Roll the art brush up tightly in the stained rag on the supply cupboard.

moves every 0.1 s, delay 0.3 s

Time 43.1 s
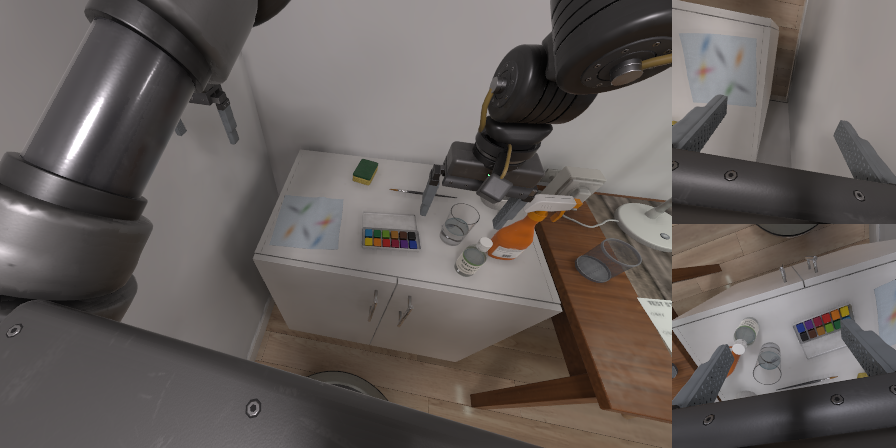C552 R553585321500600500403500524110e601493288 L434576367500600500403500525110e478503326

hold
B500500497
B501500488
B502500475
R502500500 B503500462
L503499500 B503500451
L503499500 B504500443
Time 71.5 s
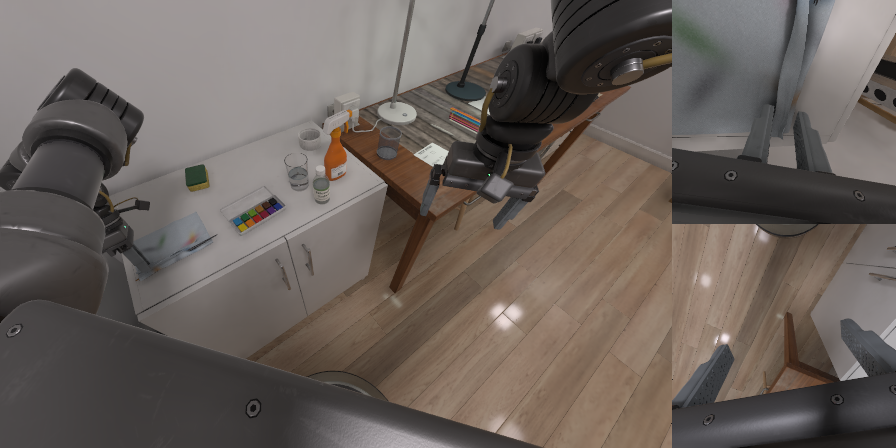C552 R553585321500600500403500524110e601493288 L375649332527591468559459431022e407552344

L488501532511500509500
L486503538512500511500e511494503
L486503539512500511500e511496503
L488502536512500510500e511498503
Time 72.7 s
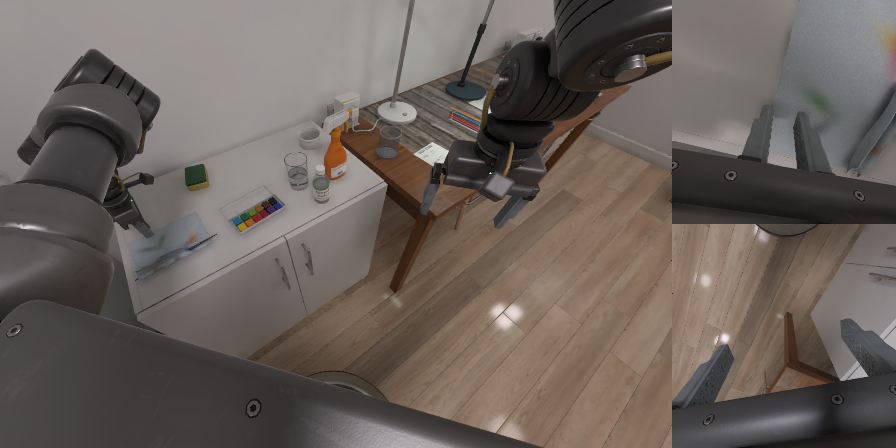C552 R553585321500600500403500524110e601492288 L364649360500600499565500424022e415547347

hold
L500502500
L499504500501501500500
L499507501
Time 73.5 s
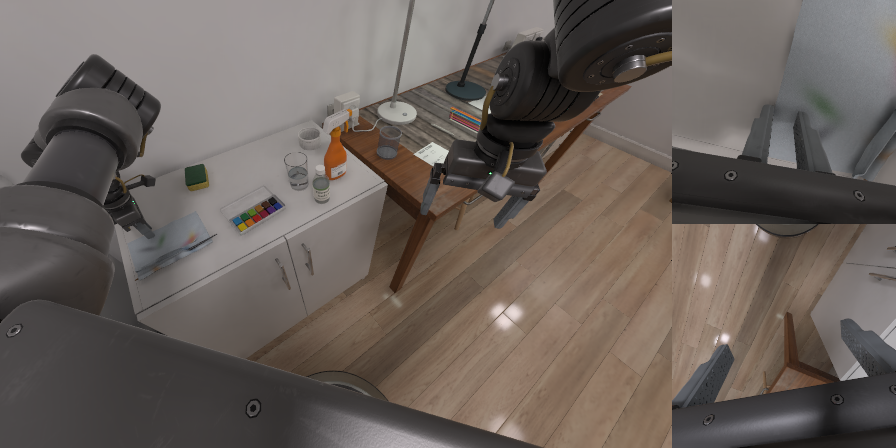C552 R553585321500600500403500524110e601492288 L364651360500600500564500423022e414548347

L499504500500500500494
hold
hold
L500504500500500500494
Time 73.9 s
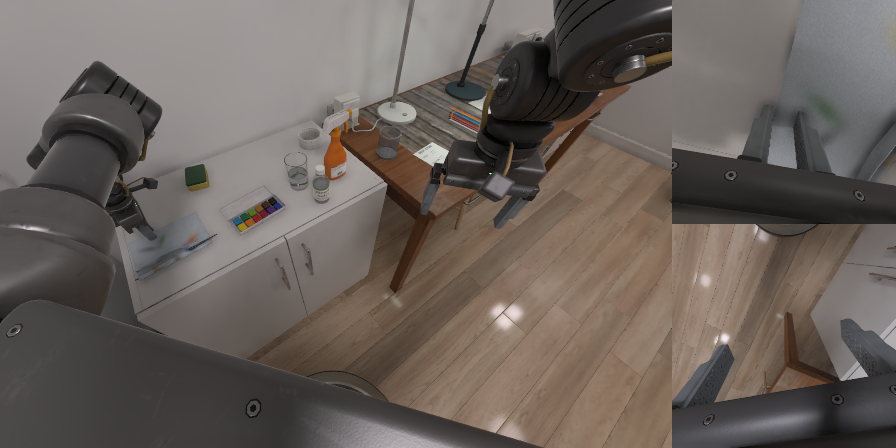C552 R552585322500600500403500524110e601492288 L364653361500600500564500423022e414551347

hold
L500504500500500500496
hold
L499504500500500500497
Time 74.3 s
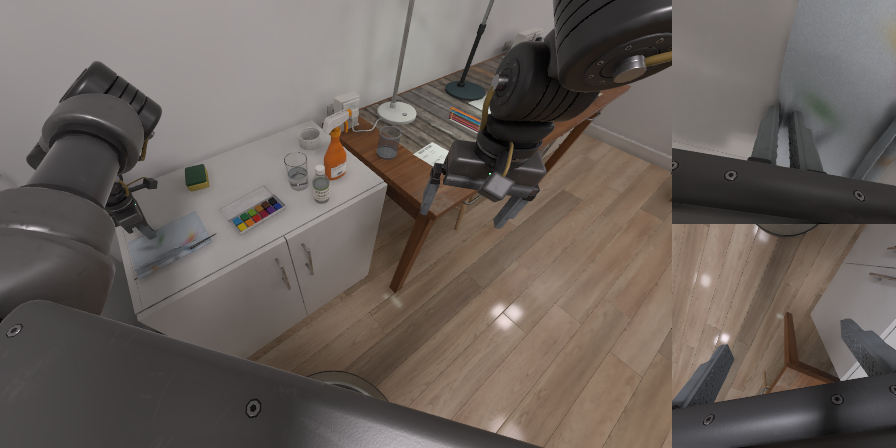C552 R553585322500600500403500524110e601492288 L364653361500600500564500423012e414551347

hold
hold
L499502500
L500497499
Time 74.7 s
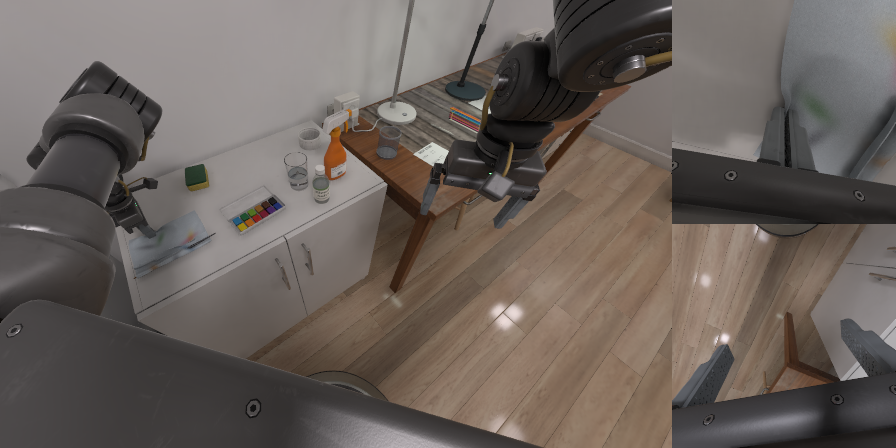C552 R552585321500600500403500524110e601492288 L364653361500600500564500423002e414551347

L502489497
L506475492
L511464488
L516461482
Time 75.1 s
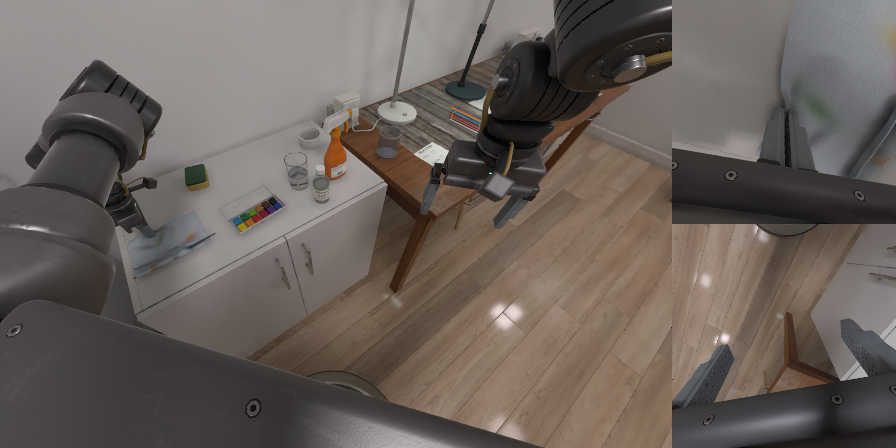C552 R553585321500600500403500524110e601492288 L364652360500600500564500423002e414550347

L520464477e524470501
L523472472e524474500
L526480468
L528492466
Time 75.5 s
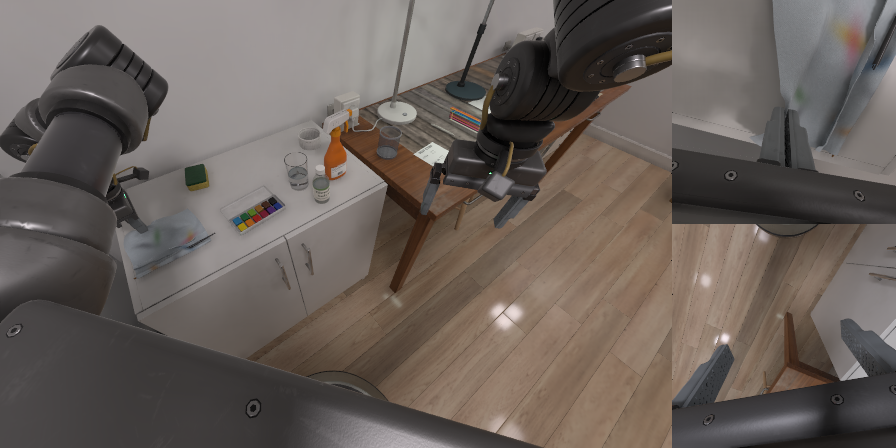C552 R553585321500600500403500524110e601492288 L369638354500600501564501423002e421540348

L529502465
L528510465497500498500
L527515467496500497500
L525521471495500496500
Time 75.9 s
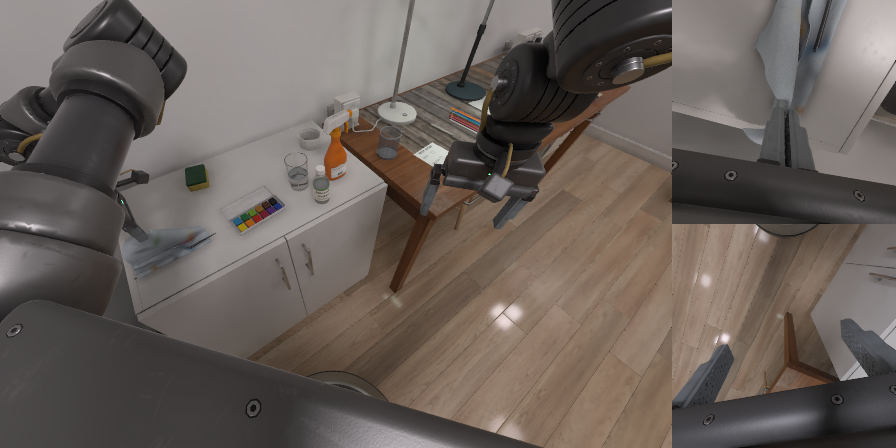C552 R553585321500600500403500524110e601492288 L380632341500600501564501423002e432533348

L522526474494500495500
L518530479494500494500
L514530483494500495500
L508524489495500496500e496519502
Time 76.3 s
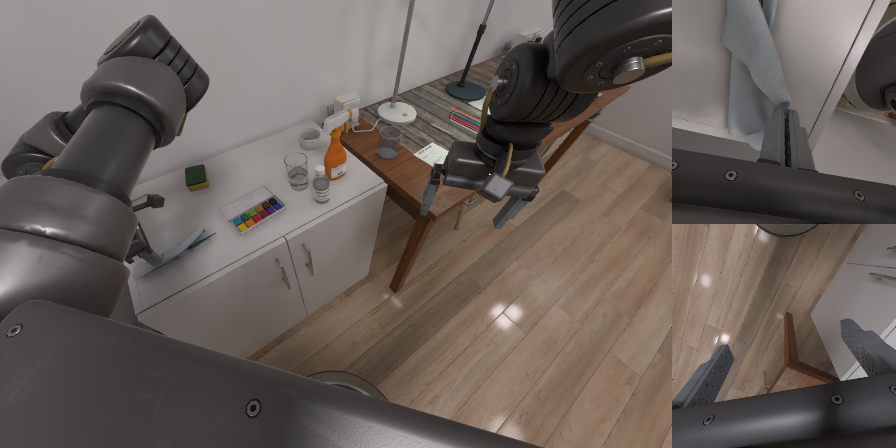C552 R553585321500600500403500524110e601492288 L391639328504600495564494423002e437538349

L504515494
L502507497499500499500
L501502499500500500520
hold
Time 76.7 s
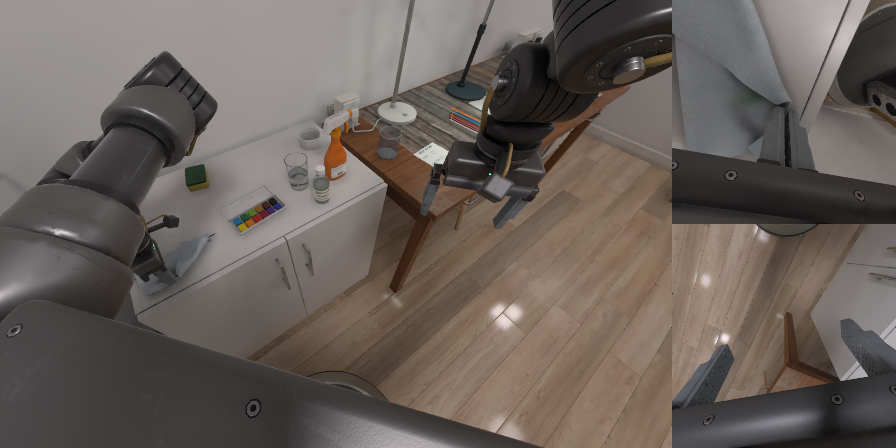C552 R553585321500600500403500524110e601492288 L396650322511599487563484424002e436548350

hold
hold
hold
hold
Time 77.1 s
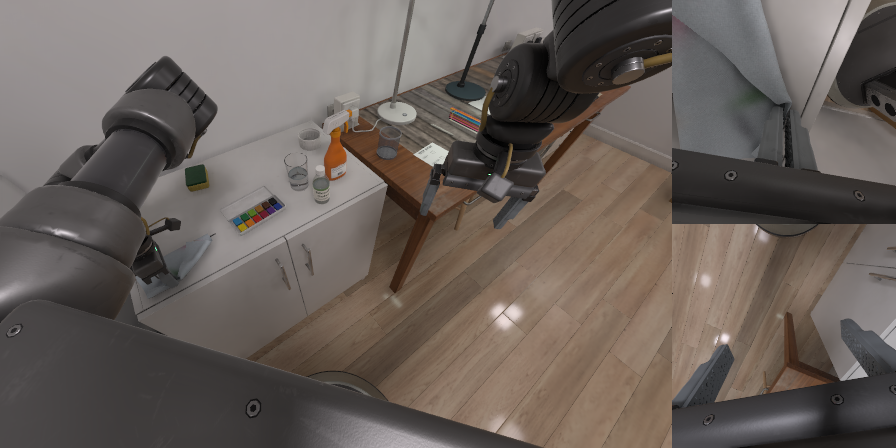C552 R553585321500600500403500524110e601492288 L396651321511599487563483424019e436550350

L500499500
L500495500
L500490502501500501510
L498486506503500502500
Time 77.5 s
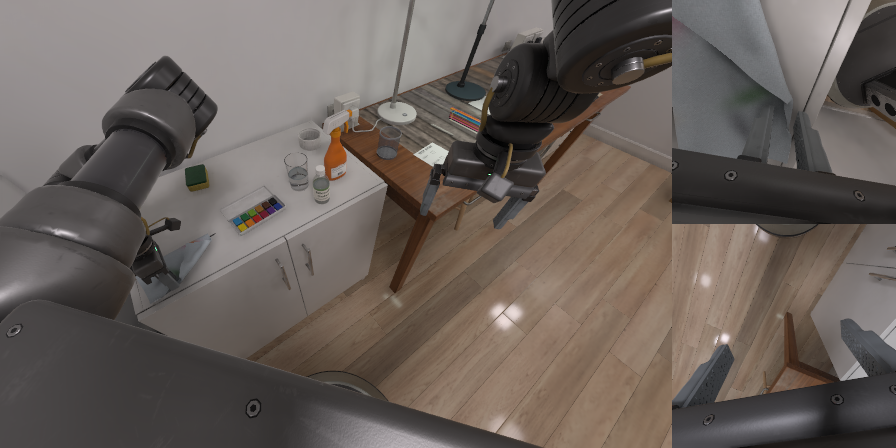C552 R553585321500600500403500524110e601492288 L396651321511599487563483424022e436550350

L494485511504500503500
L489490520505500504500
L485496530505500505500
L483500533505500505500
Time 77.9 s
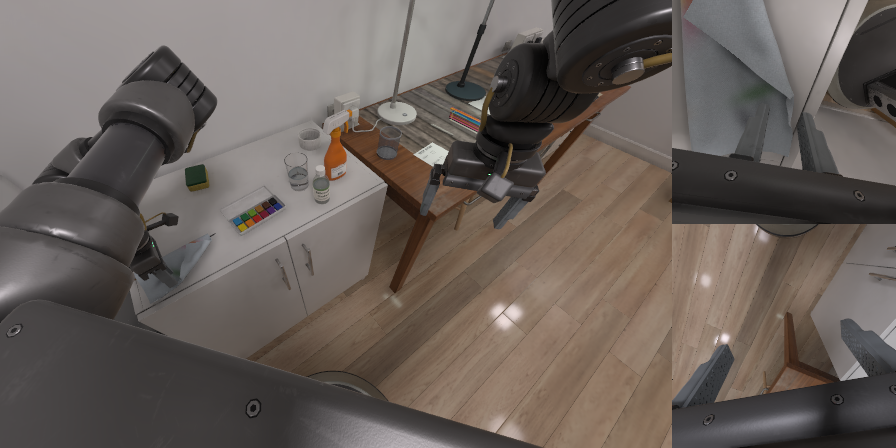C552 R553585321500600500403500524110e601492288 L396647323509599490563487424032e437547350

L485500531505500504500
L489500522504500503500
L493499513503500502500
L497500506
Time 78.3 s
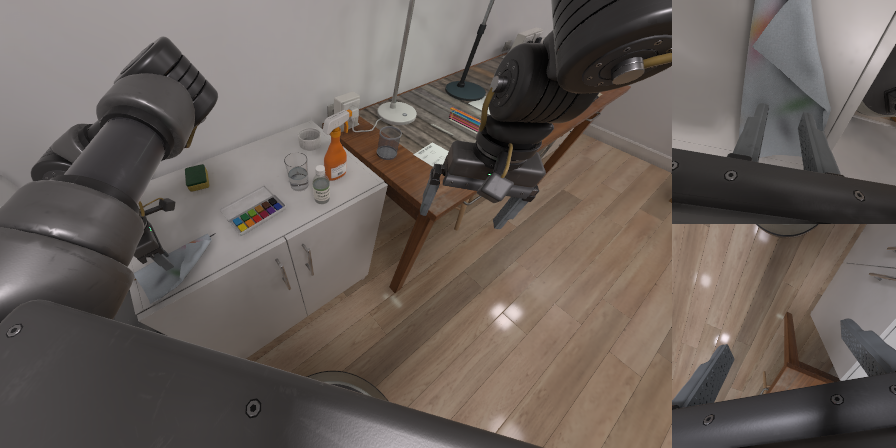C552 R553585321500600500403500524110e601492288 L389645336502600498564497423032e438544349

L499500502
hold
hold
L500500500
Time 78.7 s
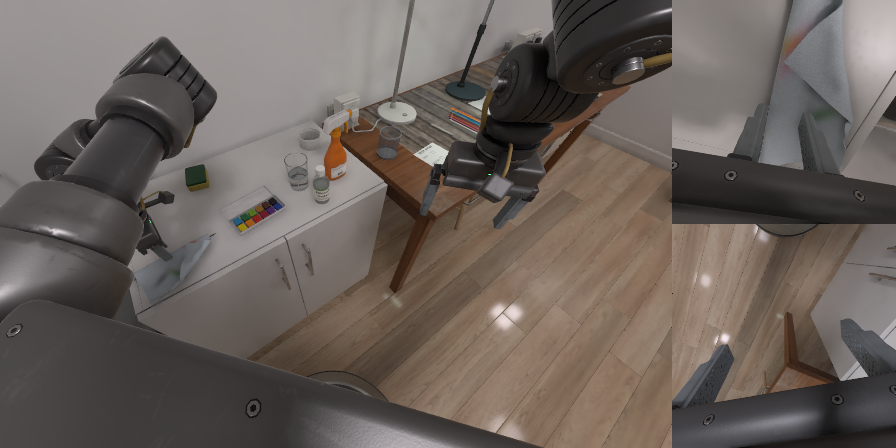C552 R553585321500600500403500524110e601492288 L387645340500600500564500423032e438544349

L499504501
L499509501
L498514501
L498516501
L499515501
L500512500
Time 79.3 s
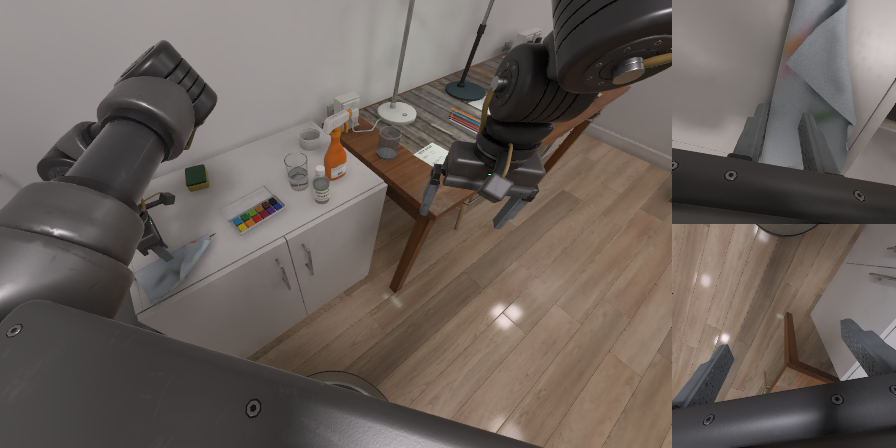C552 R553585321500600500403500524110e601492288 L387647340500600500564500423032e437545350

L501506500e499502501
hold
L500501500500500500494
hold
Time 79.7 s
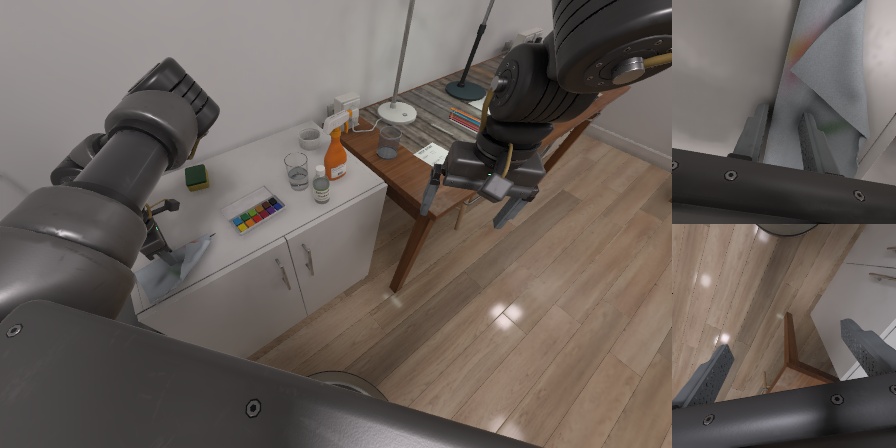C552 R553585321500600500403500524110e601492288 L386653341500600500564500423032e437551350

hold
L500501500500500500494
hold
L500501500500500500494
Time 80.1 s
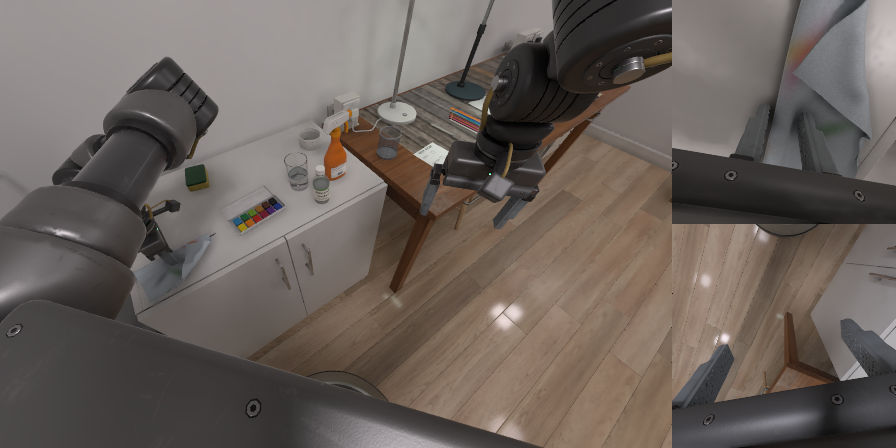C552 R553585321500600500403500524110e601492288 L386653341500600500564500423026e436550350

hold
L500501500500500500495
hold
L500501500500500500496
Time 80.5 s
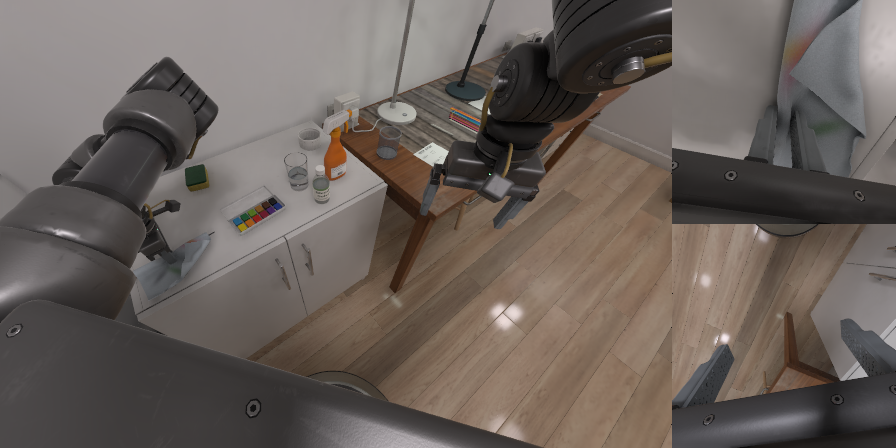C552 R553585321500600500403500524110e601492288 L386653341500600500564500423015e436550350

hold
hold
L500501500501500501500
L499497501501500501497
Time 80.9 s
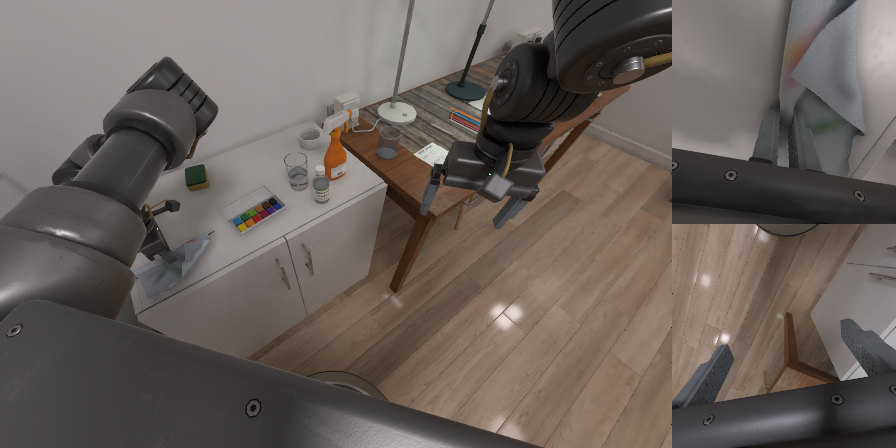C552 R553585321500600500403500524110e601492288 L386653341500600500564500423010e436550350

L497491503502500502500
L494482507504500504497
L492474510506500505497
L490473512507500505500
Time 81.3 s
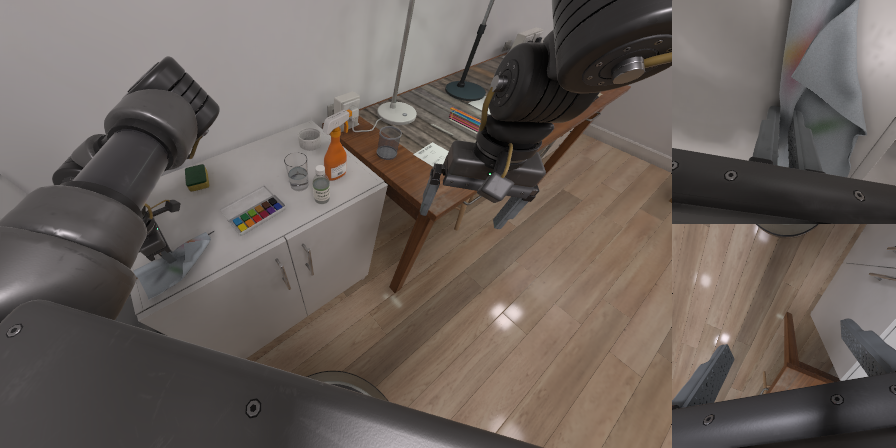C552 R553585321500600500403500524110e601492288 L386653341499600501564501423010e437550350

L488475514507500505500
L485476518506500505500
L482475522506500506500
L478475526507500506500
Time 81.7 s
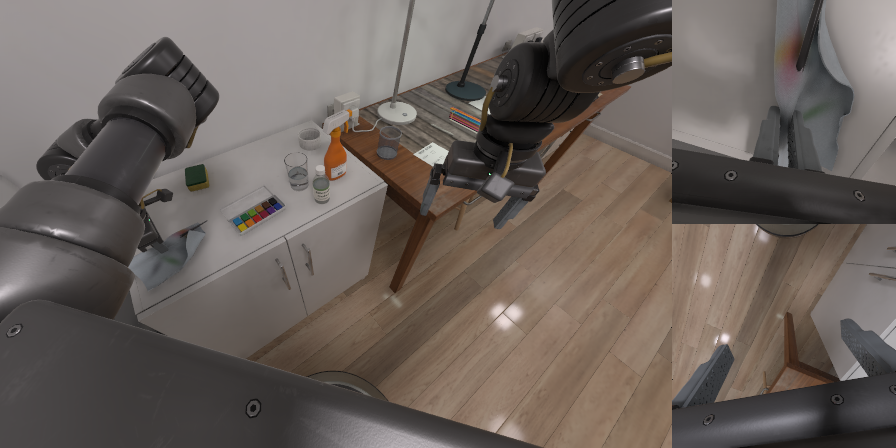C552 R553585321500600500403500524110e601492288 L383644345493599508564511424010e439543349

L476475528507500506500e495485498
L477477527507500506500e494487498
L480480525506500505500e495489498
L485485518504500504500
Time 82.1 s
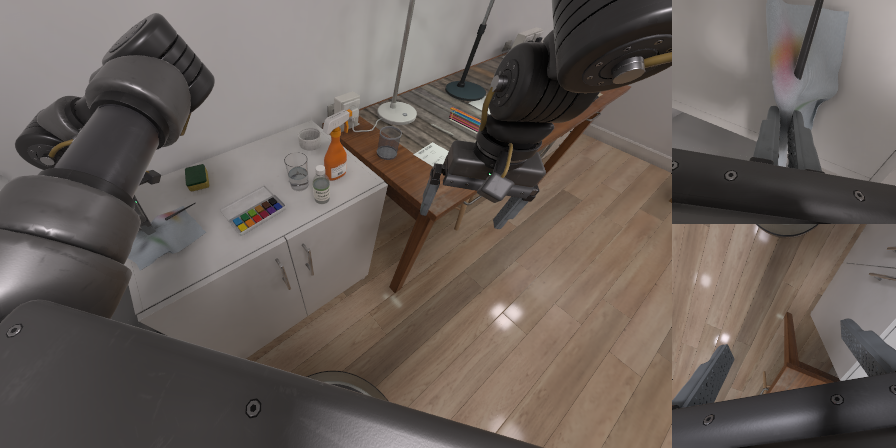C552 R553585321500600500403500524110e601492288 L376634353485597517562523425010e439537349

L491490511503500502500
L496496504502500501500
hold
L500500500
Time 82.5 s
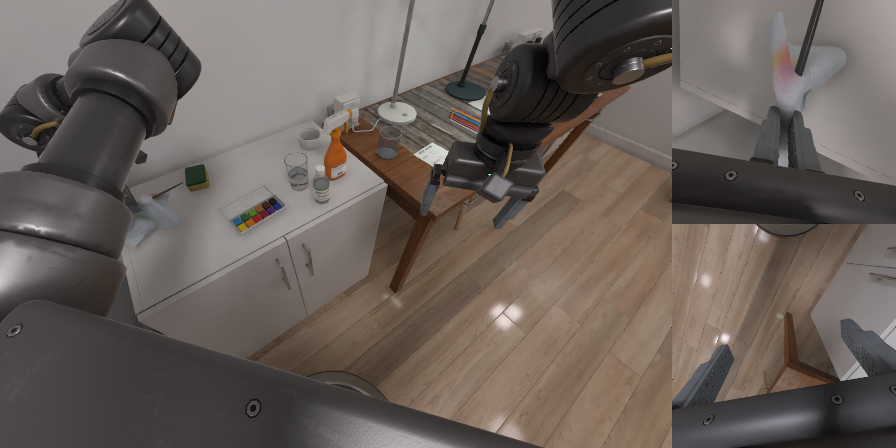C552 R553585321500600500403500524110e601492288 L367625363479595525560533427010e437532348

L500500500
hold
hold
hold
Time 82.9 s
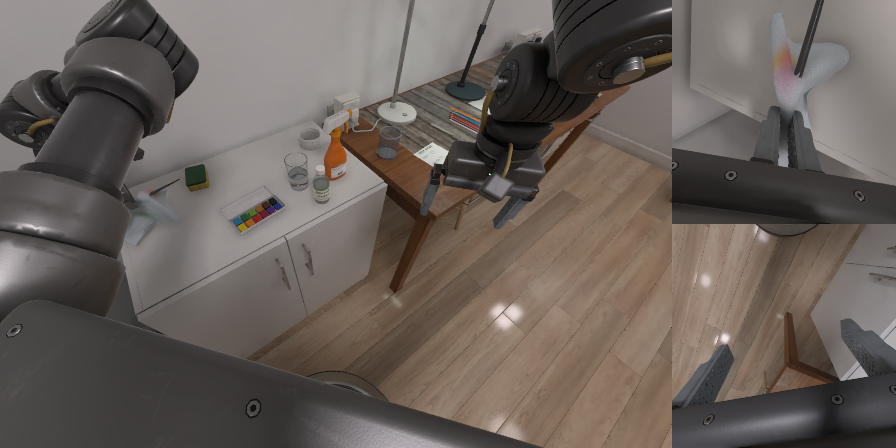C552 R553585321500600500403500524110e601492288 L366624365478594527560534428010e436532348

hold
hold
hold
hold
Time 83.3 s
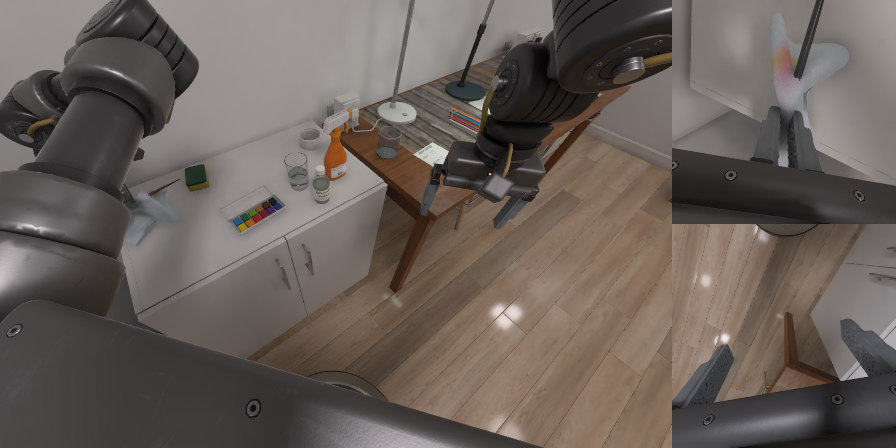C552 R553585321500600500403500524110e601492288 L366624365478594527560534428010e436532348

hold
hold
L505503499499500500500
L510508498499500499500
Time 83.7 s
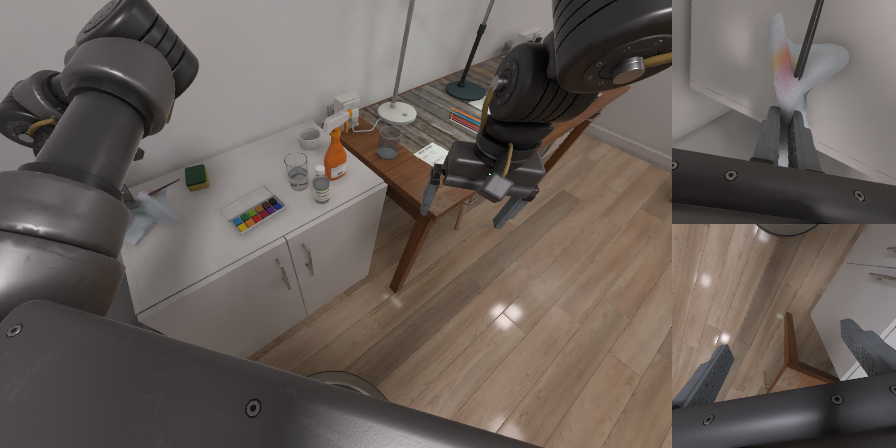C552 R553585321500600500403500524110e601492288 L366624365478594526560534428010e436532348

L520515496497500498500
L527521494496500497500
L529524492496500496500
L526524491496500496500
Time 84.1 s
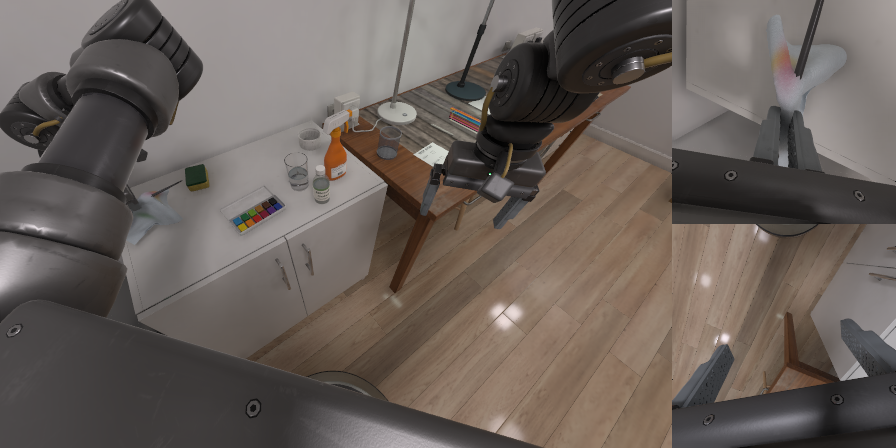C552 R553585321500600500403500524110e601492288 L368626364479594526560533428010e438533348

L520521491495500496500
L515519490494500495500
L513522487492500493500
L512527483491500492500
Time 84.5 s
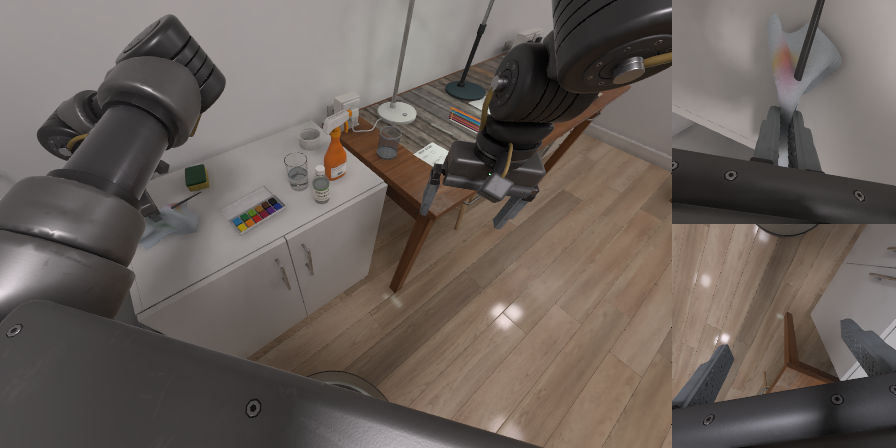C552 R553585321500600500403500524110e601492288 L379635361483596520562526426010e444538349

L510525482491500493497e486513501
L507519483493500494500e487508501
L505512482496500496500e493507501
L503508480498500498500
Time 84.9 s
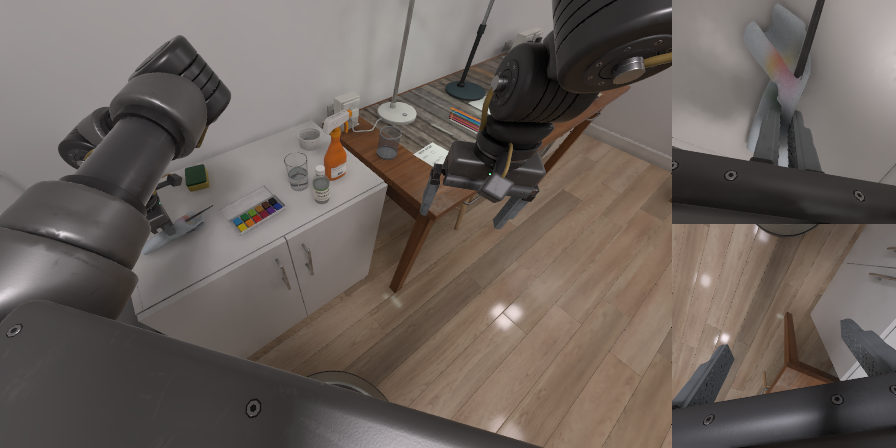C552 R553585321500600500403500524110e601493288 L386646355493599508564510424010e442545349

L502507476498500499500
L502505475498500499500
L502503479499500499500
L501503484499500499500
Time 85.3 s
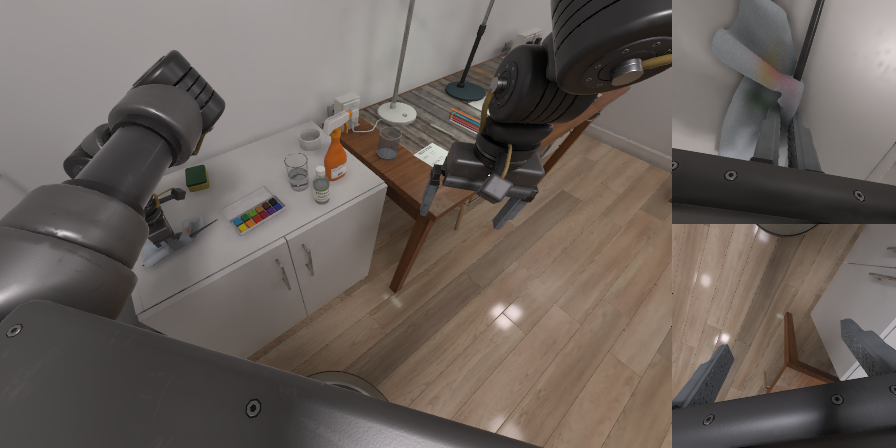C552 R553586321500600500403500524110e601493289 L387652348498600502564503423009e440548350

L500502491
hold
hold
hold
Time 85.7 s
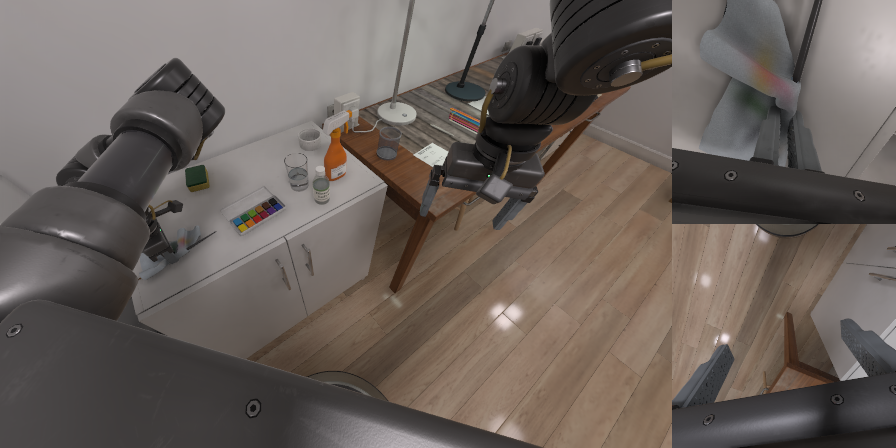C552 R553586321500600500403500524110e601493289 L388653340499600501564501423009e438551350

hold
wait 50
L496498502
L491494505
L484489509
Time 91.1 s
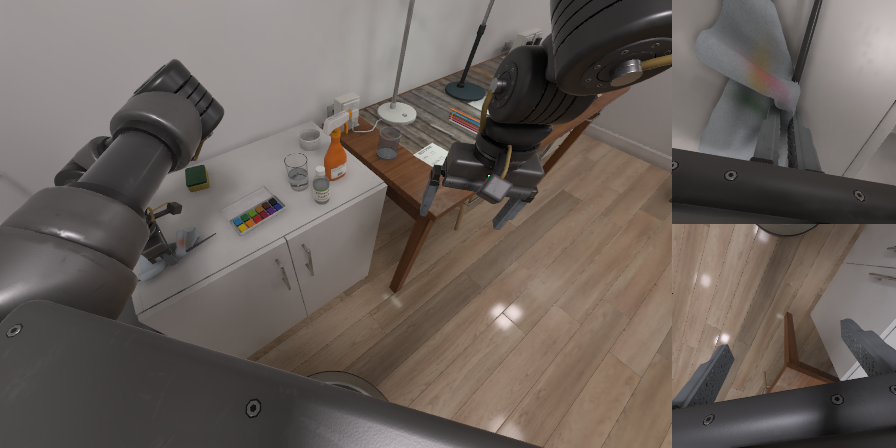C552 R553586321500600500403500524110e601493289 L388653339499600500564500423009e438551350

L480486511
L480483512
L481479512
L484474513
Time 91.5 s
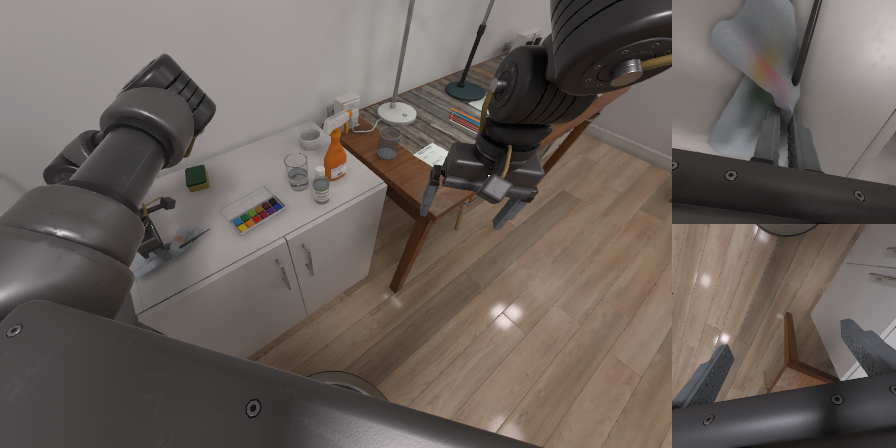C552 R553586321500600500403500524110e601493288 L383650341500600500564500423009e435549350

L487468513
L491465511
L497464507e500470495
L509465499
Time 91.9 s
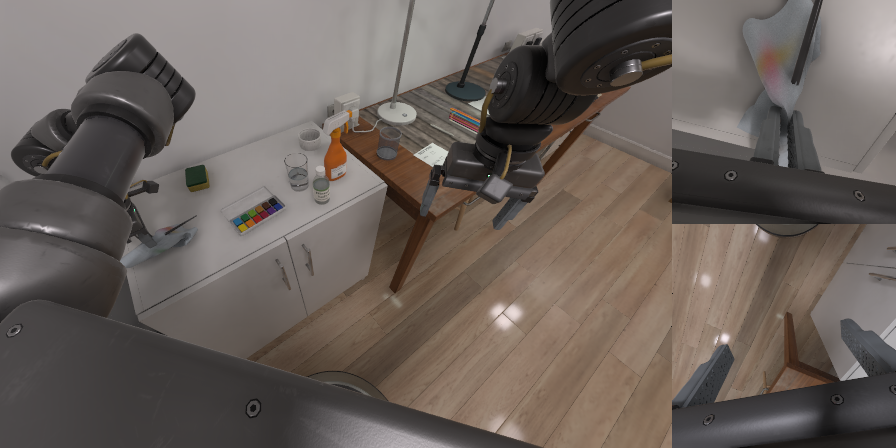C552 R553586321500600500403500524110e601493288 L376641347500600500564500423009e430543349

L521468491
L529476484
L533484479
L533493477
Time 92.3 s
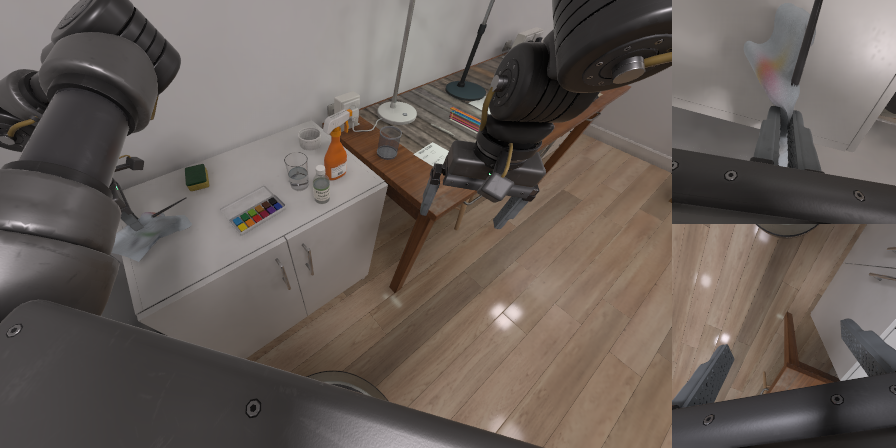C552 R553585321500600500403500524110e602492288 L377625348500600500564500423009e431530347

L533498476
L532501476
L530501478
L524501482
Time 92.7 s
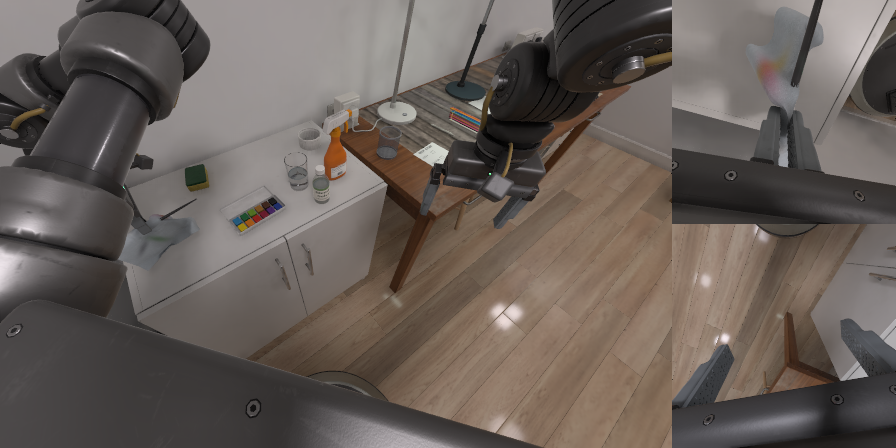C552 R553585321500600500403500524110e601492288 L390620340499600501564501423009e444524346

L516500488
L507500494
hold
hold
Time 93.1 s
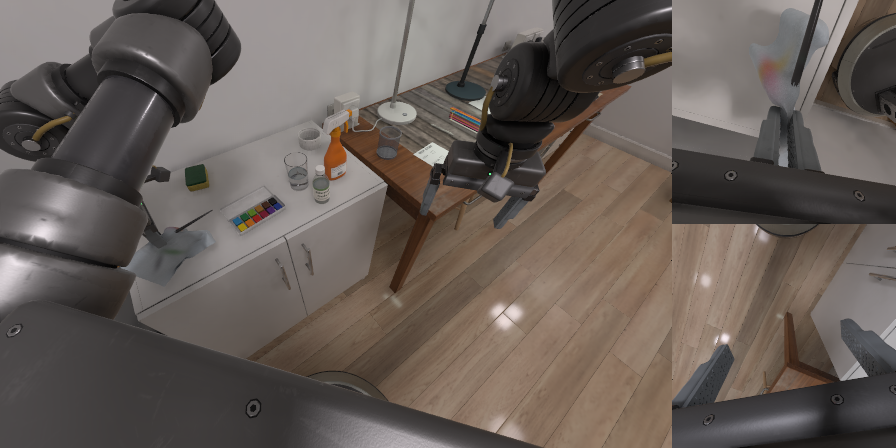C552 R553585321500600500403500524110e601492288 L401620331499600500564501423009e454524345

hold
hold
hold
L500500500
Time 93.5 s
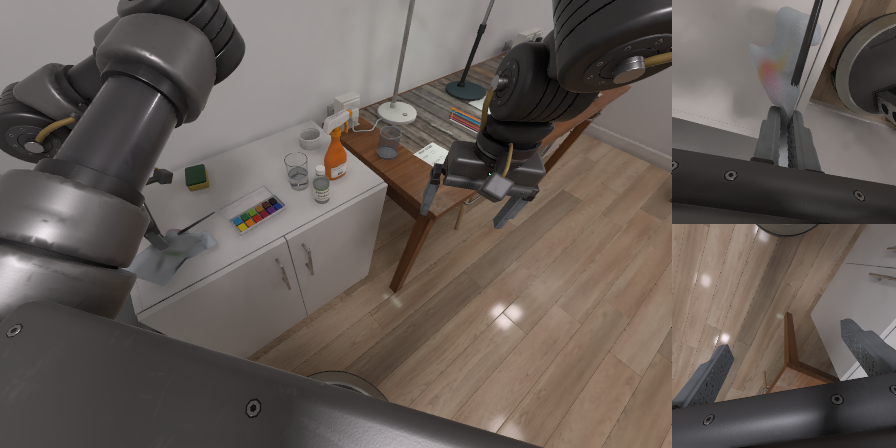C552 R553585321500600500403500524110e601492288 L402620330499600500564500423009e456524344

hold
hold
hold
hold
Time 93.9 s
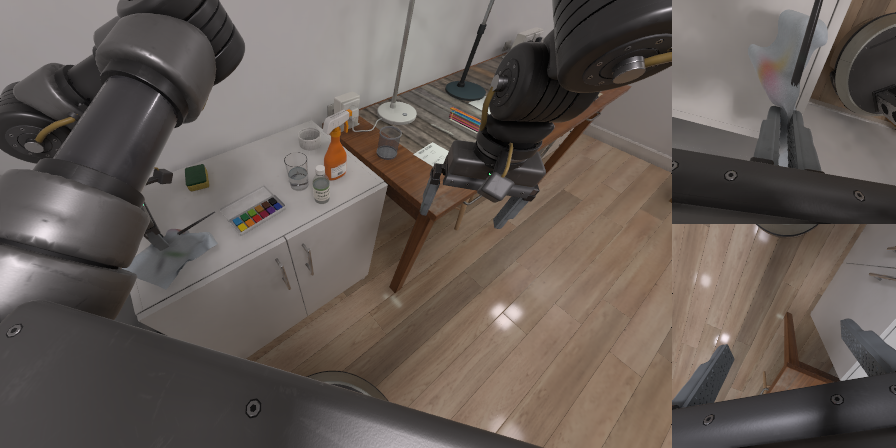C552 R553585321500600500403500524110e601492288 L402620330499600500564500423009e456524344

hold
hold
hold
hold
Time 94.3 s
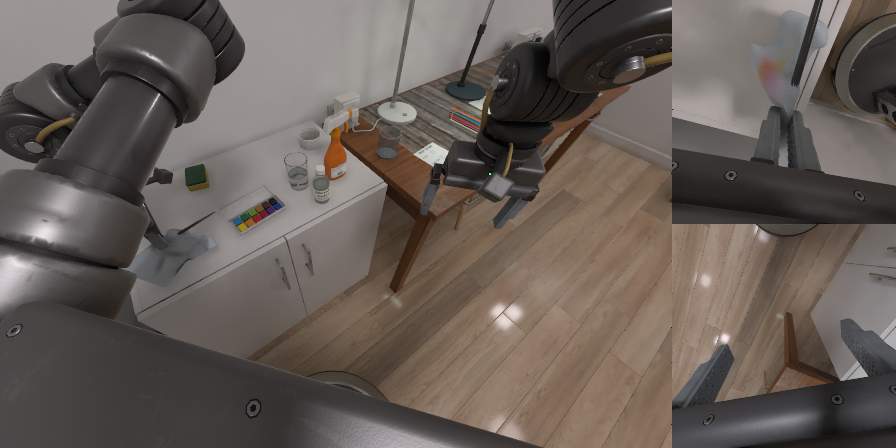C552 R553585321500600500403500524110e601492288 L402620330499600500564500423009e456524344

hold
hold
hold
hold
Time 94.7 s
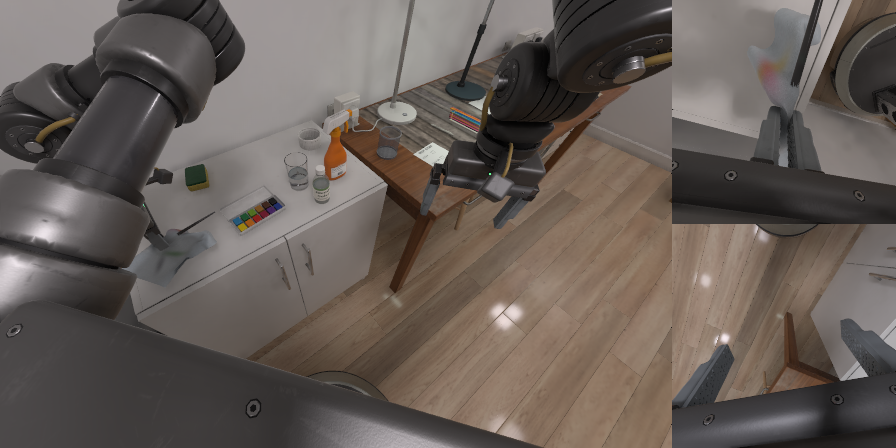C552 R553585321500600500403500524110e601492288 L402620330499600500564500423009e456524344

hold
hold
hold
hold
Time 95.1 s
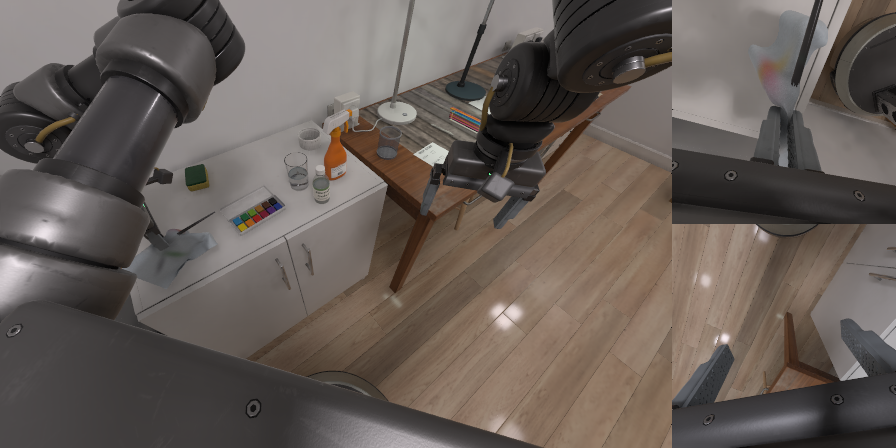C552 R553585321500600500403500524110e601492288 L402620330499600500564500423009e456524344

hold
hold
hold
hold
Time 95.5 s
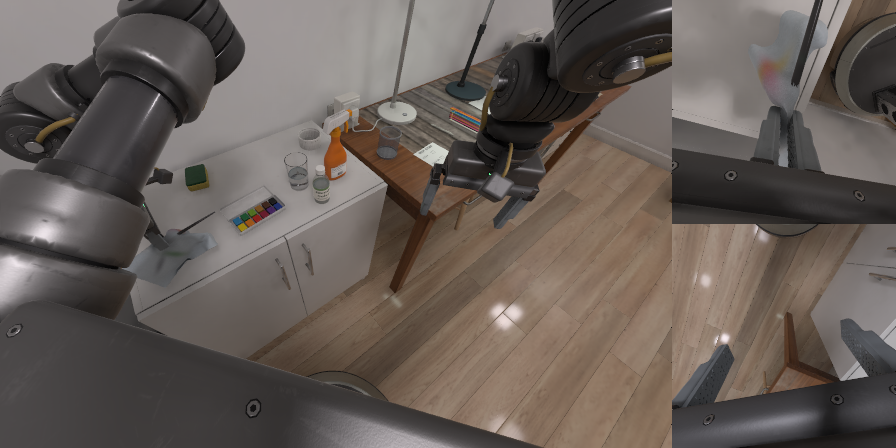C552 R553585321500600500403500524110e601492288 L402620330499600500564500423009e456524344

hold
L499505504
L497511508e496507503
L495519513
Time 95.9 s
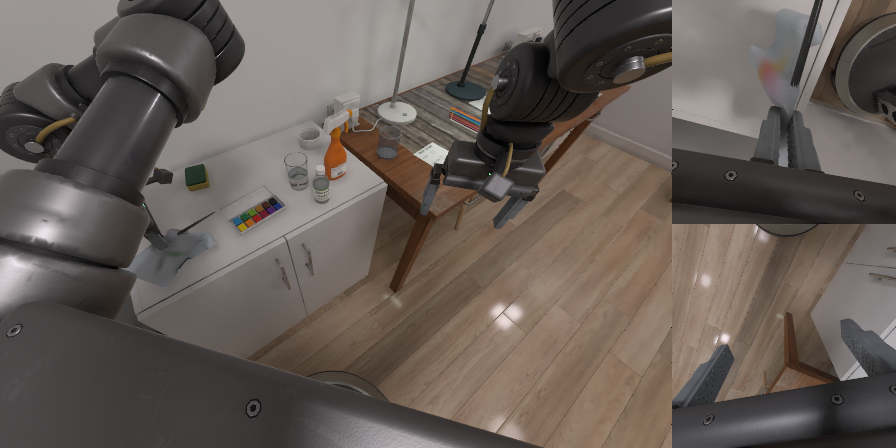C552 R553585321500600500403500524110e601492288 L402620330499600500564500423009e456524344

L494525517
L492528519
L490527518
L487525514
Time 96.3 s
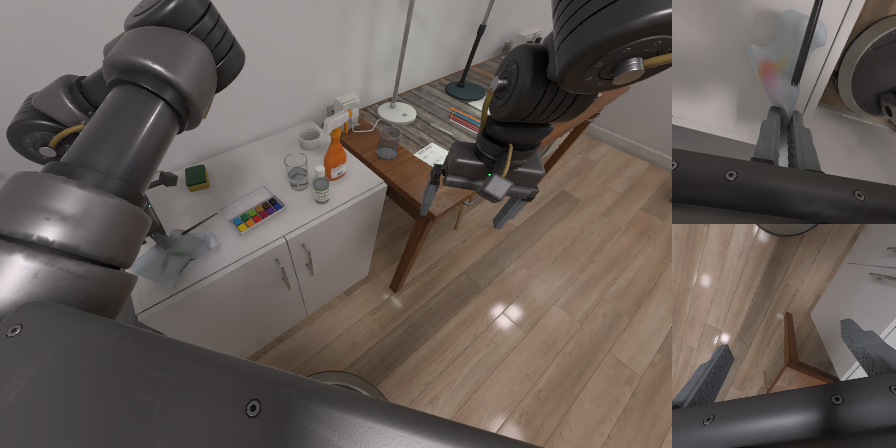C552 R553585321500600500403500524110e601493288 L401628335499600500564500423009e454530346

L485522509
L483521506
L482520506
L481520505
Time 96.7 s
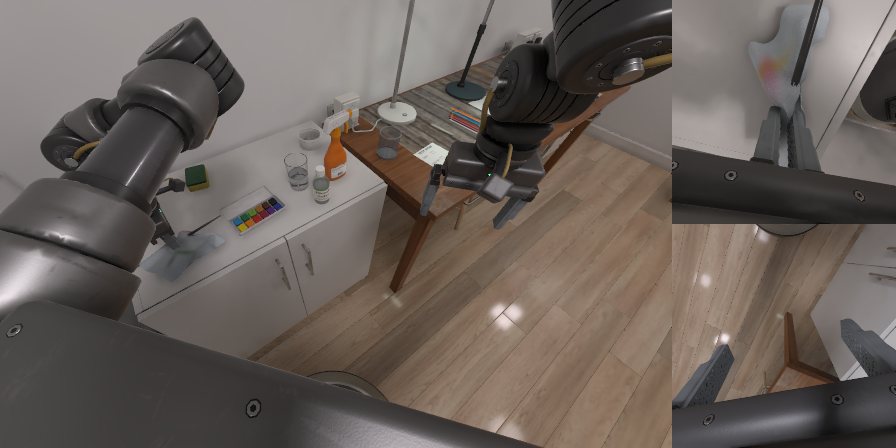C552 R553585321500600500403500524110e601493288 L396637341500600500564500423009e450538348

L480519504
L481518505
L483516506
L485513506
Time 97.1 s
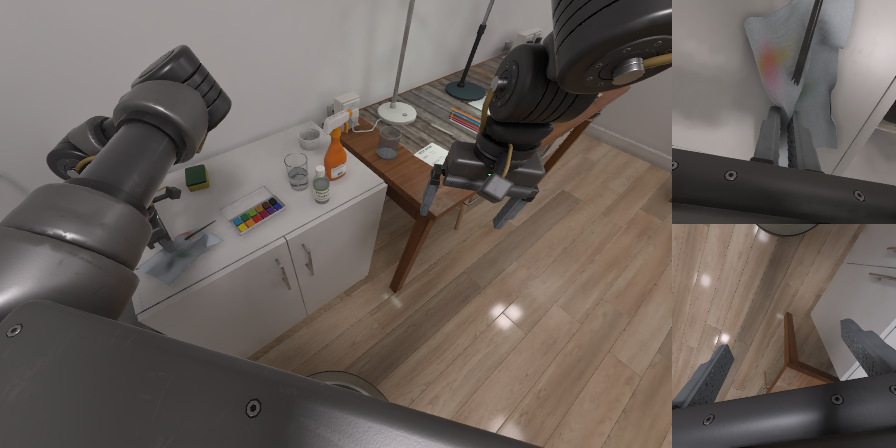C552 R553585321500600500403500524110e601493288 L389646343500600500564500423009e443546349

L488509504
L493504502
hold
L500501500
